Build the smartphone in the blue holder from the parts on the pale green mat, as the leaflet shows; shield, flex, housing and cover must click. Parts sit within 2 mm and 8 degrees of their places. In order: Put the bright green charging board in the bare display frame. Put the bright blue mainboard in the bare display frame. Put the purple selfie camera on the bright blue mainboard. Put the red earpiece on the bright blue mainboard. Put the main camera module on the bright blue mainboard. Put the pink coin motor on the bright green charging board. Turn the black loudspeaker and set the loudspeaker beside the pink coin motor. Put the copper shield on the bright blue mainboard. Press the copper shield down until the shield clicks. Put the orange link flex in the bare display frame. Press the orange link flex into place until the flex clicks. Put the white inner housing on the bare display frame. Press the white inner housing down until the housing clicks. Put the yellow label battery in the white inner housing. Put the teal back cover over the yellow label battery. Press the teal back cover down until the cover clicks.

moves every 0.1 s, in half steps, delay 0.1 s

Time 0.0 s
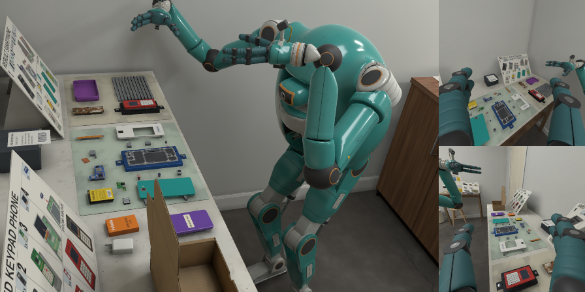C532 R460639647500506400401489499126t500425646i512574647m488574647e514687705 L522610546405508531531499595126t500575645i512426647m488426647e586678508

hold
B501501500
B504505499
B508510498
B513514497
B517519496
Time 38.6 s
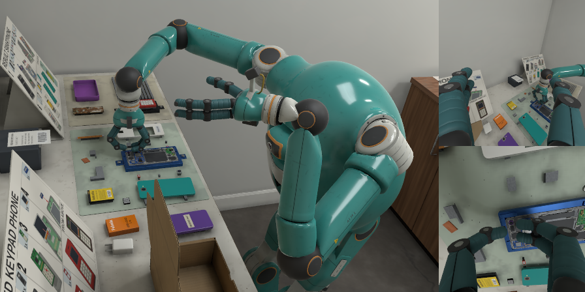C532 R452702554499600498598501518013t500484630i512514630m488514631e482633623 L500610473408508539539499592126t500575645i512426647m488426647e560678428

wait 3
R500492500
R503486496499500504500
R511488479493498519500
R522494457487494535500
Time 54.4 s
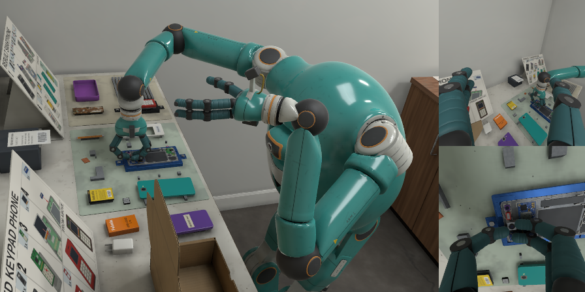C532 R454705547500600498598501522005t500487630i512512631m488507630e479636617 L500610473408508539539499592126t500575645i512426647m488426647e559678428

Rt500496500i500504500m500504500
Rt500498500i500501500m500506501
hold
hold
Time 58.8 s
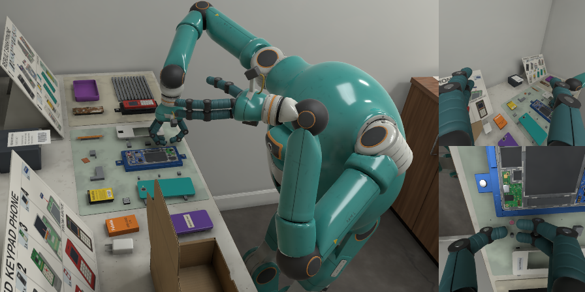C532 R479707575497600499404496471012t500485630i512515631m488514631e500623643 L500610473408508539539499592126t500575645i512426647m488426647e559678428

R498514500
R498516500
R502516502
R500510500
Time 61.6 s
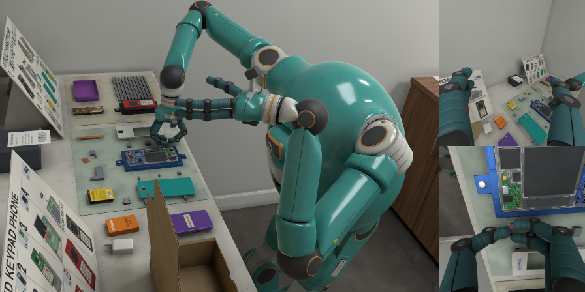C532 R479706574497600499404496471002t500489629i512510631m488506630e499622642 L500610473408508539539499592126t500575645i512426647m488426647e560678428

R510484443501526496500
R509492431500530498500
R511500435501528496500
R508506457500518498500i500495498m500499500
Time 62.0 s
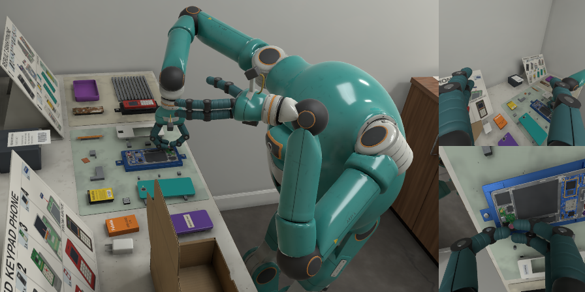C532 R481703562499600499401499490002t500489629i512510631m488506630e492626635 L500610472408508539539499592126t500575645i512426647m488426647e560677428

R505508480500510500500
R501506494
hold
hold
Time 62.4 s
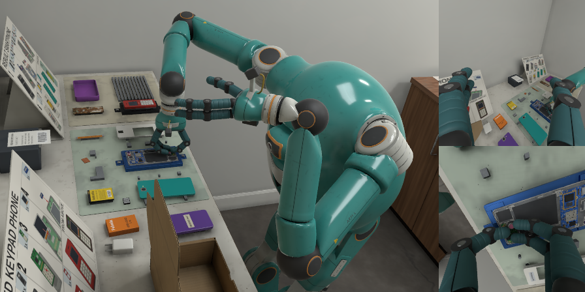C532 R482705557500600500400500497002t500489629i512510631m488505630e487629630 L500610473408508539539499592126t500575645i512426647m488426647e560677428

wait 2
R502504502
R502506502
R500506500
R500504500
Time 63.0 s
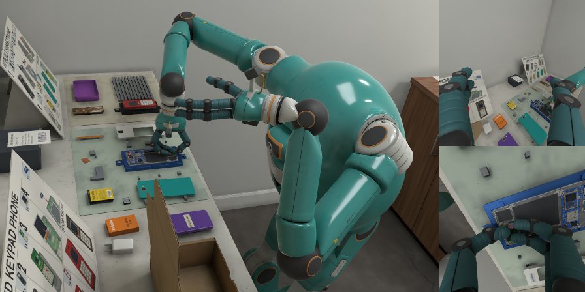C532 R482705558500600499400500497002t500489629i512510631m488505630e487629630 L500610473408508539539499592126t500575645i512426647m488426647e560678428

R500504500
hold
R500500500
hold
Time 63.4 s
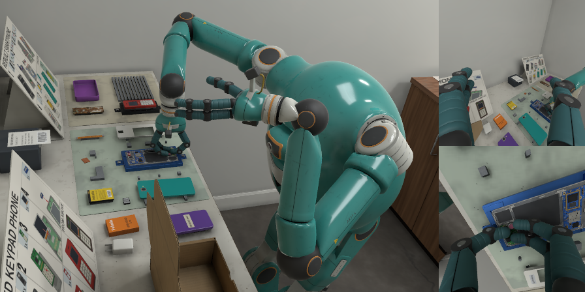C532 R482706558500600499400500497002t500489629i512510631m488505629e487630630 L500610473408508539539499592126t500575645i512426647m488426647e560678428

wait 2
Rt500501500i500497499
Rt500500499i500499500
Rt500498500i500502500m500502500
Rt500497500i500504500m500503500
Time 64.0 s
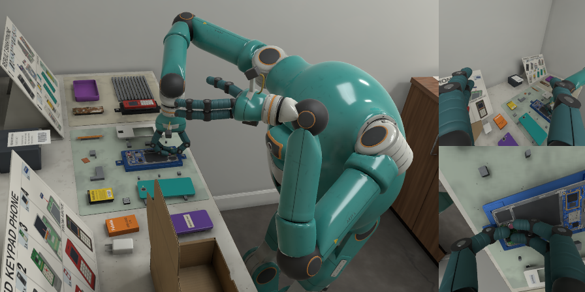C532 R482706558500600499400500497002t500488629i512509631m488505630e487630630 L500610473408508539539499592126t500575645i512426647m488426647e560678428

Rt500496500i500505500m500507500
Rt500498500m500507500
Ri500502499m500506501
hold
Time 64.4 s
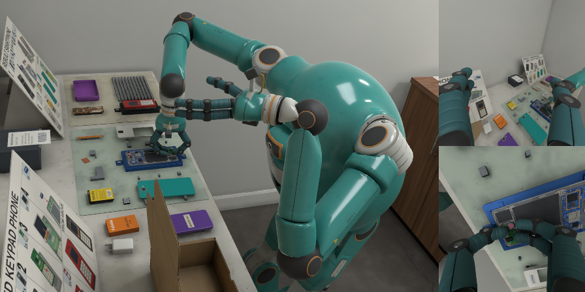C532 R482706558500600499400500497011t500485629i512514631m488512629e487630630 L500610473408508539539499592126t500575645i512426647m488426647e560678428

R500496500
R500488500
R500484500
R500484500
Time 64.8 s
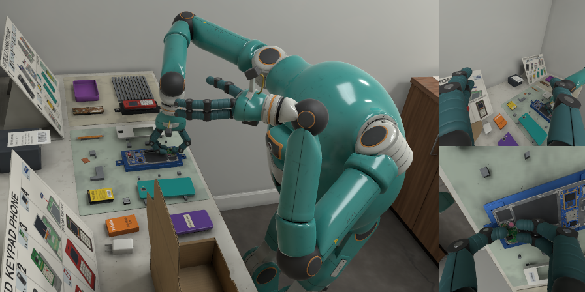C532 R482704558500600499400500497012t500485629i512514630m488514630e487629631 L500610473408508539539499592126t500575645i512426647m488426647e560678428

R500490500
R500496500
hold
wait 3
R500490500t500494500i500505500m500506500
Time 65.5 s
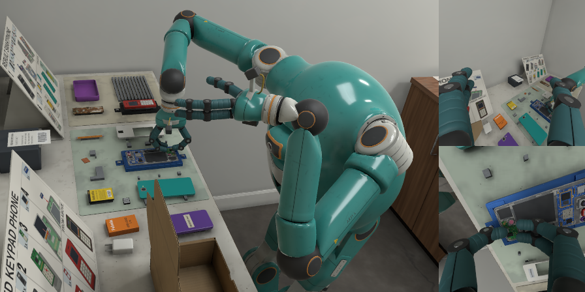C532 R482702558500600499400500497012t500485629i512514630m488514630e488628631 L500610473408508539539499592126t500575645i512426647m488426647e560678428

R499480496500502500500
R491480481498512502500
R483488461497526504500i500502500e480500471
R472494438490544513500
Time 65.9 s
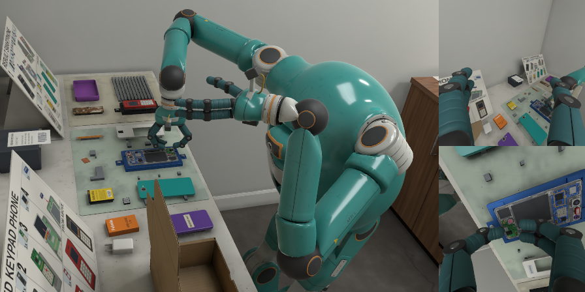C532 R481699556499600499400499500022t500480629i512519630m488519630e487627630 L500610473408508539539499592126t500575645i512426647m488426647e560678428

R465500417480558526500
R462506406465564532500
R463506404455564534500
R461508404457562522500
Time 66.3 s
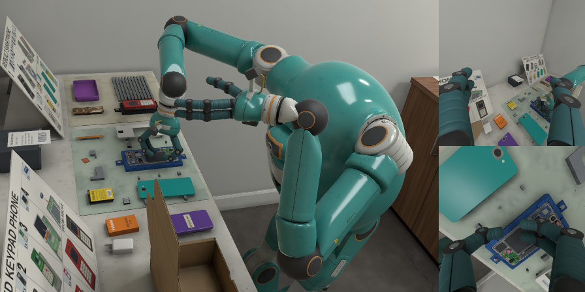C532 R474699539481597487409488540024t500479629i512520630m488520630e481631620 L500610472408508539539499592126t500575645i512426647m488426647e560678428

R457508403463562503500
R456510407483560479500
R457512413503556460500e471520385
R460512420514548454500
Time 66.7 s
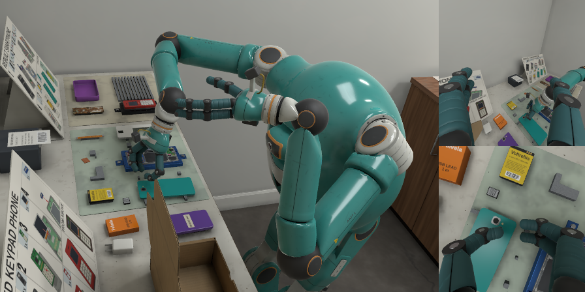C532 R464701518470593478439499579024t500479629i512520630m488520630e475640605 L500610473408508539539499592126t500575645i512426647m488426647e560677428

R467516431520542458500
R476518450518532468500
R487518474512518484500
R493514489507508493500
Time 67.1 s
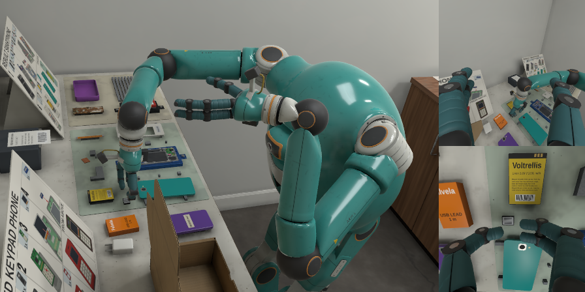C532 R458704503497600496467503594024t500479629i512520630m488520630e473643580 L500610472408508539539499592126t500575645i512426647m488426647e560677428

hold
hold
hold
hold
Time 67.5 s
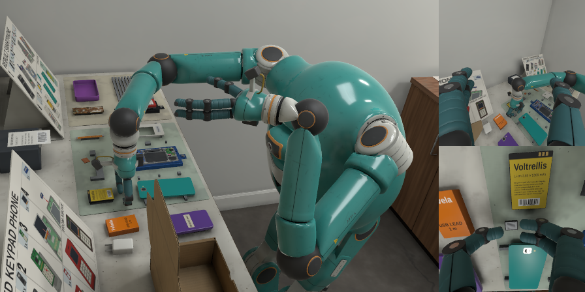C532 R458706502500600499471501596024t500479629i512520630m488520630e473644576 L500610473408508539539499592126t500575645i512426647m488426647e560677428

hold
R500508500
R500516498
R500516498
R500510500
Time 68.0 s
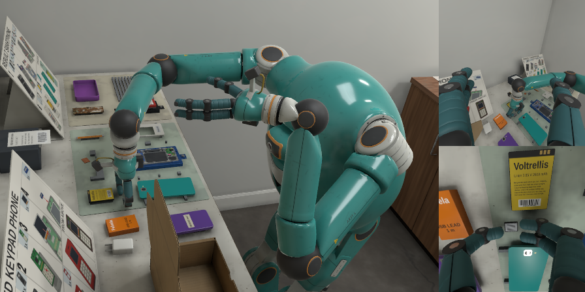C532 R458708502500600499471501596024t500479629i512520630m488520630e473645576 L500610473408508539539499592126t500575645i512426647m488426647e560678428

hold
R500502500
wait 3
Rt500506500i500495500m500495500
hold
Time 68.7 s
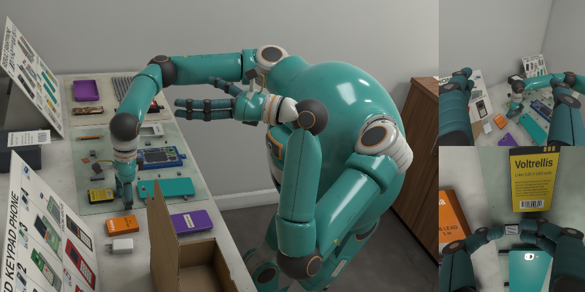C532 R458709502500600499471501596024t500479629i512520630m488520630e473646575 L500610473408508539539499592126t500575645i512426647m488426647e560678428

Ri500495500m500495500
Rt500499500i500499500m500499500
Rt500501499i500498499
Rm500499499
Rt500502499m500498499
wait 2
R500486500
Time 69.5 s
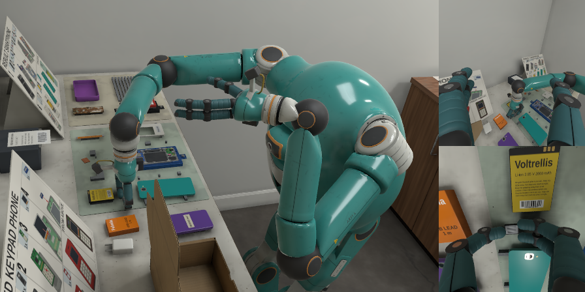C532 R458709502500600499471501596017t500482629i512516631m488516631e473646575 L500610473408508539539499592126t500575645i512426647m488426647e560678428

R500472502
R501468504495504503500
R507474511493508507500
R516482528481524518500
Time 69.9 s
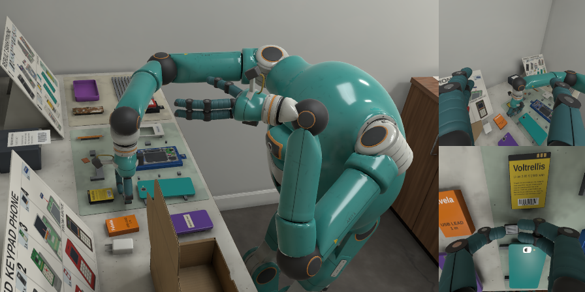C532 R458704502499600498472502596017t500482630i512516631m488516631e473644577 L500610472408508539539499592126t500575645i512426647m488426647e560678428

R526488546470538528500
R536490563464550529500
R546492575458562525500e522510624
R553494584457570516500e531524615
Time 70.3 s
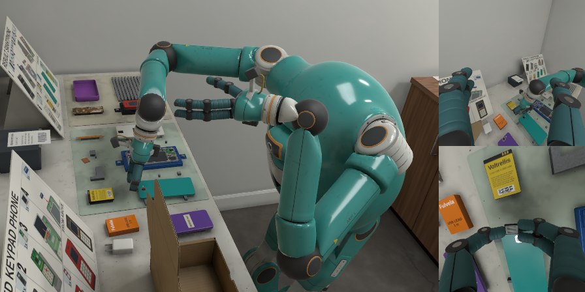C532 R462701511478596481496518598017t500482630i512516631m488516631e473642597 L500610473408508540540499592126t500575645i512426647m488426647e560678428

R554492592477578489500e527510582
R553490598498584457500e521486555
R551494598512590441500e517476541
R551502598518590442500e519476541
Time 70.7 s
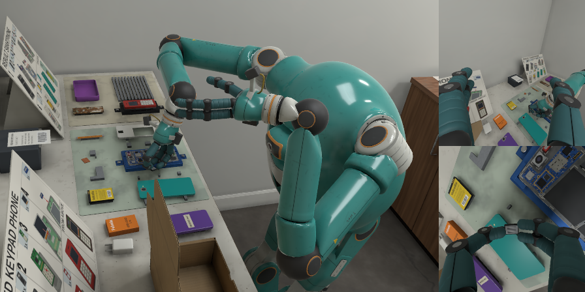C532 R473699532472594481551532580017t500482630i512516631m488516631e479643617 L500610473408508540540499592126t500575645i512426647m488426647e559678428

R547508585514578457500
R539518568507562475500
R525520542504538486500
R510518517503518494500
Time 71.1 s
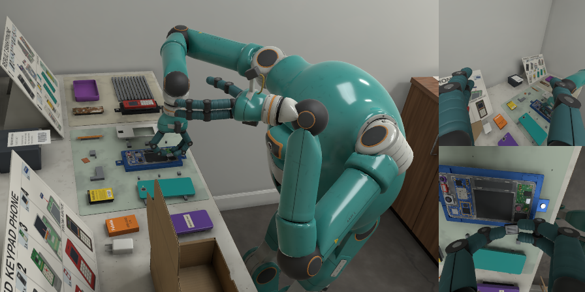C532 R484701550497600497592504538017t500482630i512516631m488516631e484639627 L500610473408508540540499592126t500575645i512426647m488426647e560678429

R503510505
hold
hold
hold
hold
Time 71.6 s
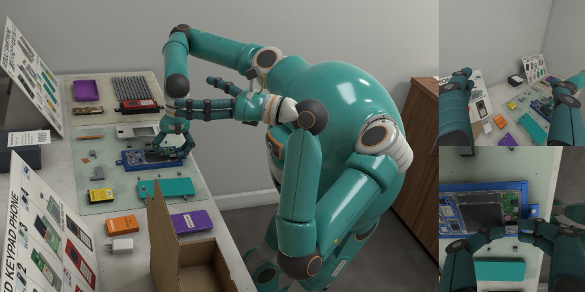C532 R485704553499600499595501531017t500482630i512516631m488516631e485639628 L500610473408508539539499592126t500575645i512426647m488426647e560678428

R500506500
R500510500
R500510500
R500508500
hold
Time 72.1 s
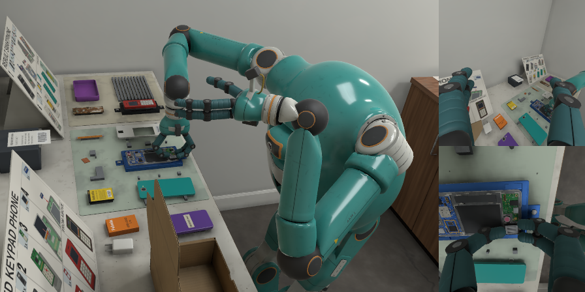C532 R485705553499600499595501531017t500482630i512516631m488516631e485640628 L500610473408508539539499592126t500575645i512426647m488426647e560678428

hold
hold
Ri500498499m500499500
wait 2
Rt500501499i500499499
Rt500501500i500499500m500500499
Rt500498500i500502500m500502500
Rt500497500i500503500m500503500
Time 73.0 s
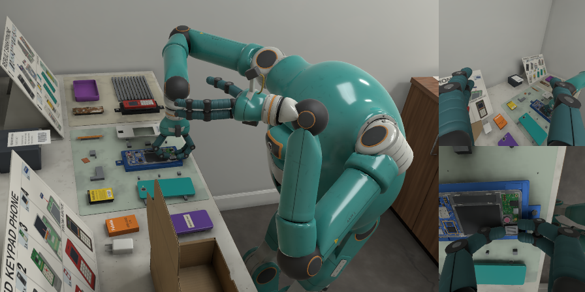C532 R485706553499600499595501531017t500482629i512516631m488516631e485640628 L500610473408508539539499592126t500575645i512426647m488426647e560678428

Rt500498500
hold
R500496500
R500488500
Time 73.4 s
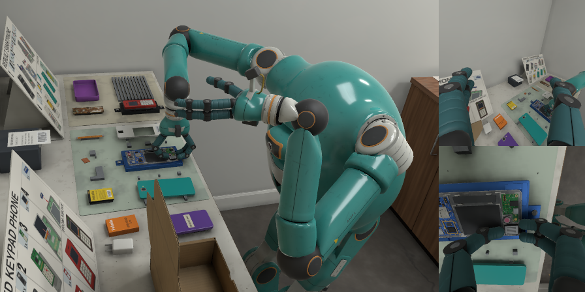C532 R485706553499600499595501531022t500480630i512519631m488519631e485640628 L500610473408508539539499592126t500575645i512426647m488426647e560678428

R500484500
R500484500
R500490500
hold
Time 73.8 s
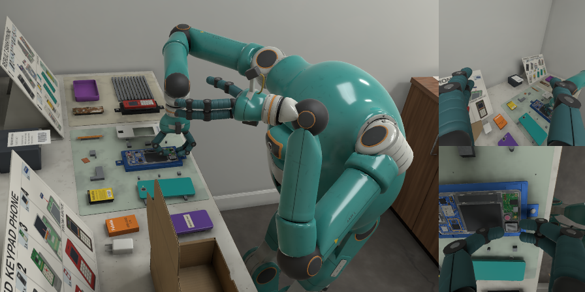C532 R485703553499600499595501531022t500480630i512519631m488519631e485639628 L500610473408508539539499592126t500575645i512426647m488426647e560678428

R500498500
hold
hold
hold
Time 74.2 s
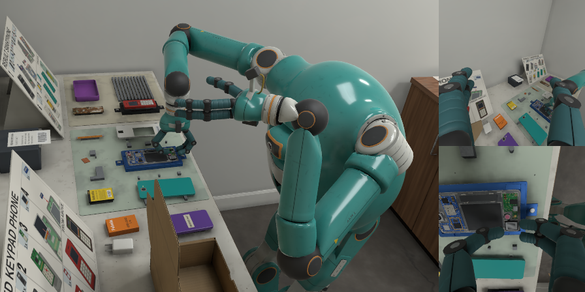C532 R485702553499600499595501531022t500480630i512519631m488519631e485639628 L500610473408508539539499592126t500575645i512426647m488426647e560678428

R498488500t500499500i500501500m500501500
R494474499500502500500
R478476497500512502500i500501500m500501500
R456484496497524506500
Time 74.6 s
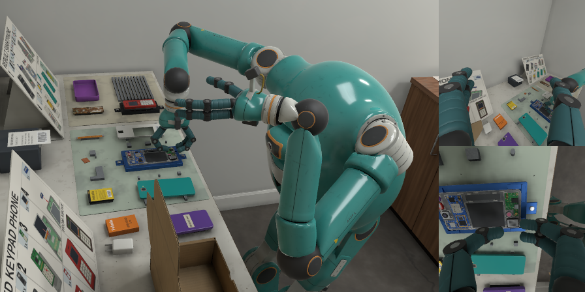C532 R484699553499600498596502529024t500479629i512520631m488520631e485637628 L500610473408508539539499592126t500575645i512426647m488426647e560678428

R428494494489540519500
R406500491479554534500
R396506492467560548500
R394508492462560555500
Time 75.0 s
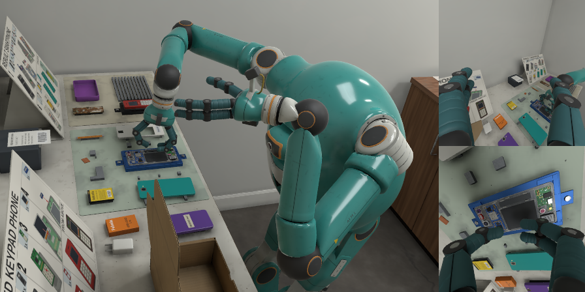C532 R466698551479597490598520495024t500479630i512520631m488520631e486637630 L500610472408508539539499592126t500575645i512426647m488426647e560678428

R390508489469558532500e498518498
R389510487478556499500e478524469
R393510488489552476500
R407512489497546463500
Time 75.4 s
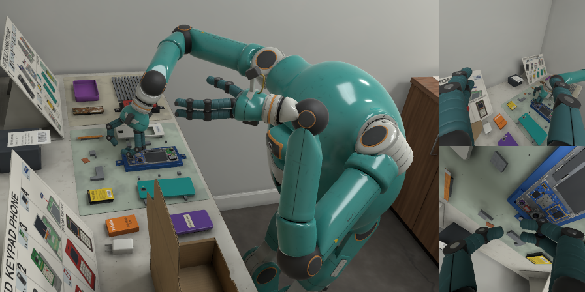C532 R442700549461591487582528450024t500479630i512520631m488520631e486640630 L500611473408508539539499592126t500575645i512426647m488426647e560678428

R419510489499540460500
R433516491503534462500
R440518494507530467500
R452520496506524473500
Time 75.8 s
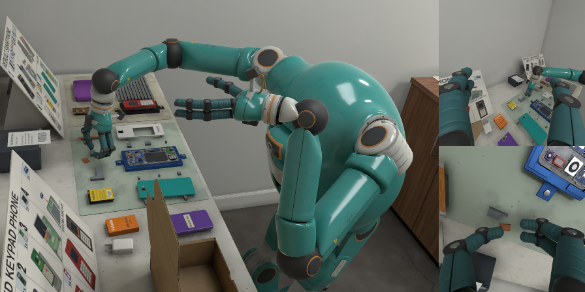C532 R426703547488599495569505428024t500479630i512520631m488520631e478646613 L500610473408508539539499592126t500575645i512426647m488426647e560677428

R472522498504514482500
R490518501503506492500
hold
R498502500
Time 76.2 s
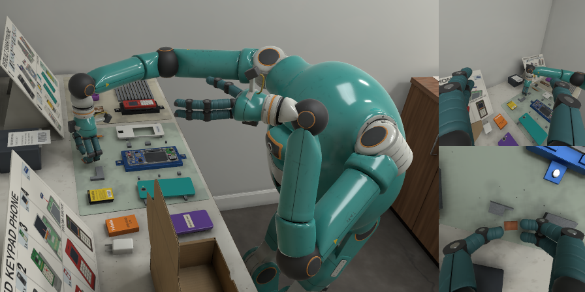C532 R421707546500600499563499422024t500479630i512520631m488520631e474649600 L500610473408508539539499592126t500575645i512426647m488426647e560677428

hold
hold
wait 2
R500508502
R500518502
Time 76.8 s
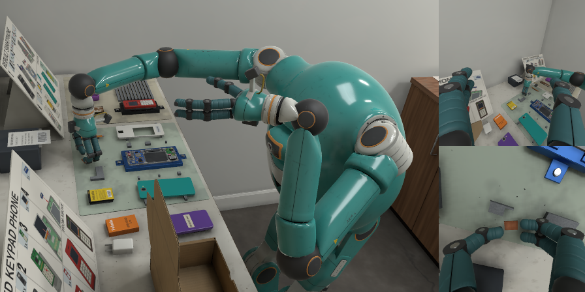C532 R421707546499600499563500422024t500479630i512520631m488520631e474649600 L500610473408508539539499592126t500575645i512426647m488426647e560678428

R500520500
R500512500
R500506500
hold
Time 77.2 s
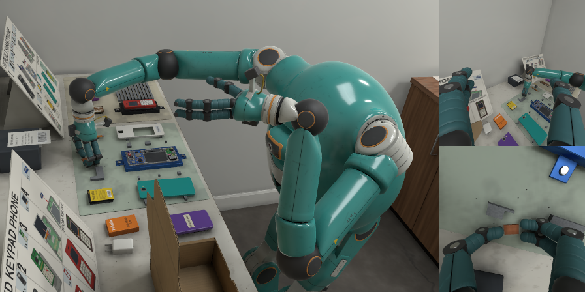C532 R421710546499600499563500422024t500479630i512520631m488520631e475650600 L500610473408508539539499592126t500575645i512426647m488426647e560678428

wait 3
Rt500505500i500495500m500495500
hold
Rt500505500m500495500
R500504500t500499500i500500501m500499500
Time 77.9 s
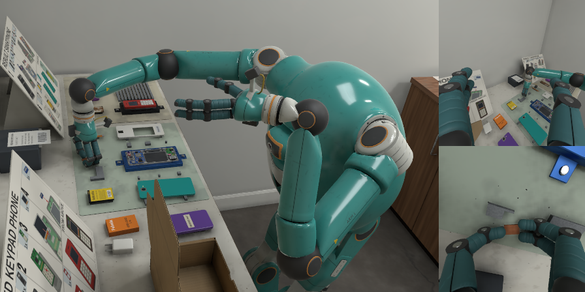C532 R421710546499600499563500422018t500482630i512517631m488517631e475650600 L500610472408508539539499592126t500575645i512426647m488426647e560678428

Rt500501499i500499499m500498499
Rt500502498i500498498m500497498
R498504502i500498499m500498499
Ri500497499m500497499
Rt500503499
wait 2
R500488500
R500474502
R502468500499500504500
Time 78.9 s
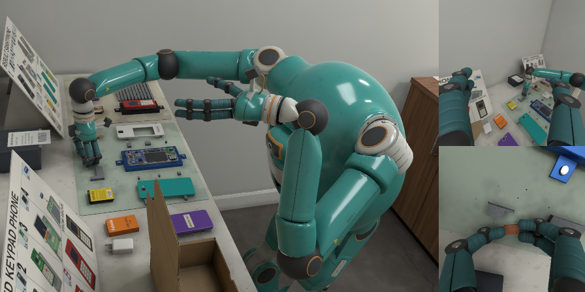C532 R421709546499600499563500422018t500482629i512517630m488517630e475650600 L500610473408508539539499592126t500575645i512426647m488426647e560678428

R510474501499502510500
R528482502493506521500
R544486502488510531500
R560488504488514533500
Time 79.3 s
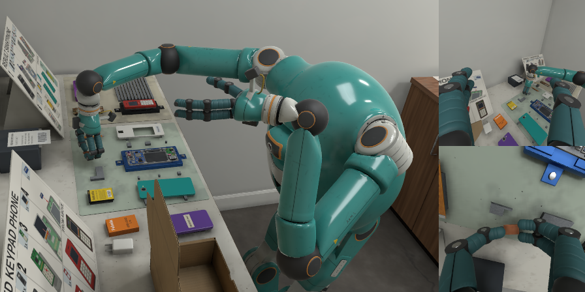C532 R423704546490599497561503421018t500481630i512517630m488516631e476648607 L500610472408508539540499592126t500575645i512426647m488426647e560678428

R580488503484518530500
R601488500483522522500
R607492498490524497500
R603496500500524472500
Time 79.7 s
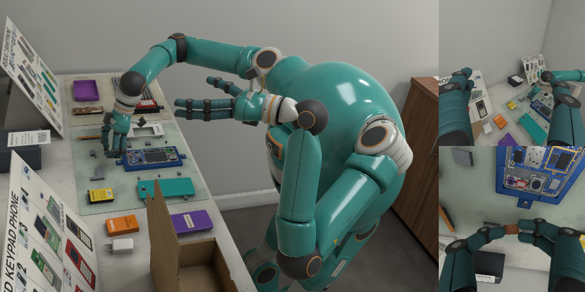C532 R440701547467594489548507413018t500482630i512516630m488516631e483645624 L500610473408508540540499592126t500575645i512426647m488426647e560678428

R585506499508522457500
R563512498512518453500
R539514497511510465500
R516514498506504483500
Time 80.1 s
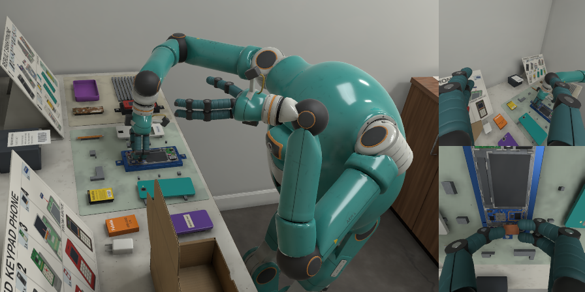C532 R459702547491600496534500406018t500481630i512516630m488516631e482646622 L500610472408508539539499592126t500575645i512426647m488426647e560678428

R504508499503502492500
hold
R500500500
hold
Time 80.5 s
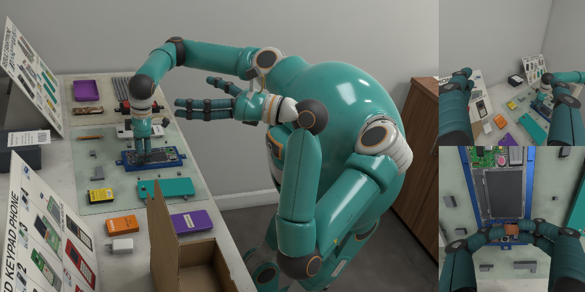C532 R461703547499600499532500405018t500481630i512516630m488516631e481647620 L500610473408508539539499592126t500575645i512426647m488426647e560677428

hold
R500502500
R500506500500502500500
R502510498500504500500
R502510498
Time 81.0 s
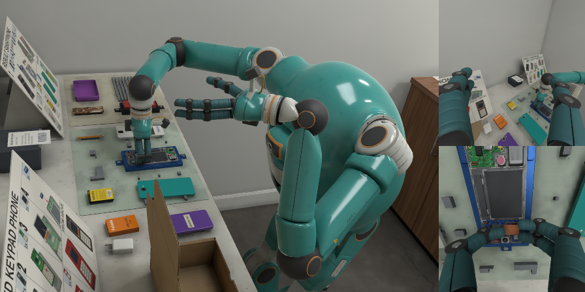C532 R461704547499600499531500405018t500481630i512516630m488516631e481647620 L500610473408508539539499592126t500575645i512426647m488426647e560678428

R500506500
hold
hold
R500502500
hold
